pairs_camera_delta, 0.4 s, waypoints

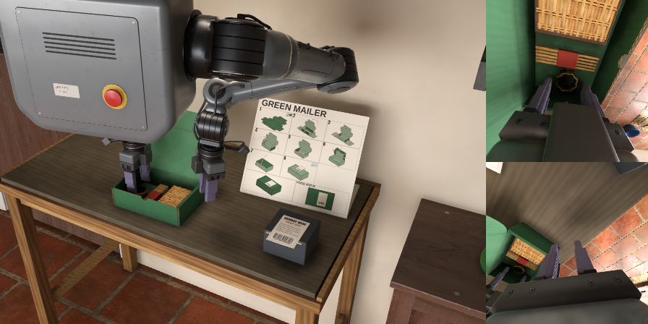R -95 82 1366, -10 83 55, 41 54 -74, 30. L -314 62 1535, -2 86 51, -43 46 -78, 59. Base. Camera 927, 2 -85 -52

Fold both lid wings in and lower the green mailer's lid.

R: position x=+0 y=+0 z=+0 | L: position x=+1 y=-52 z=-32 rotation rx=+0.2 ry=-0.2 rz=+0.3
